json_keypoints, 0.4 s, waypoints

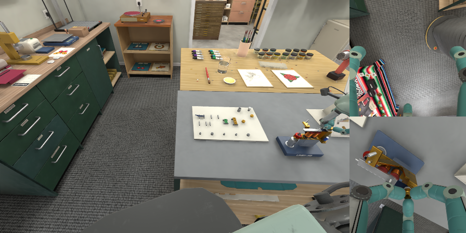R 265 -699 135, -1 0 -100, -27 -96 0, 10, tips 0 -13 132, 11 6 132, -11 7 132. L 336 442 398, 0 0 -100, 0 -100 0, 142, tips 0 82 147, 71 -41 147, -71 -41 147. Base. Head -18 45. Camera 101 -27 566, 67 -22 -71, -31 -95 0
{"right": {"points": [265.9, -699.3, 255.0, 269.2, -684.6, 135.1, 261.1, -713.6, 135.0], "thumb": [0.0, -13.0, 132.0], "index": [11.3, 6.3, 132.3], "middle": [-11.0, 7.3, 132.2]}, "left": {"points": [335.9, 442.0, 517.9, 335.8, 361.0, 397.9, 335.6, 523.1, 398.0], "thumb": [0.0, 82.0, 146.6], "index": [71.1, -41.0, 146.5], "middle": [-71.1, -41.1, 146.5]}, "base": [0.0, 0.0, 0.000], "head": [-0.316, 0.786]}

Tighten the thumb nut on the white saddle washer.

{"right": {"points": [264.9, -698.3, 254.5, 272.6, -691.8, 134.6, 257.2, -704.6, 134.5], "thumb": [0.0, -10.5, 130.6], "index": [8.3, 4.3, 130.3], "middle": [-8.1, 2.1, 130.2]}, "left": {"points": [335.7, 442.8, 517.7, 335.8, 361.7, 397.8, 335.6, 523.8, 397.7]}, "base": [0.1, 0.1, 0.000], "head": [-0.314, 0.786]}
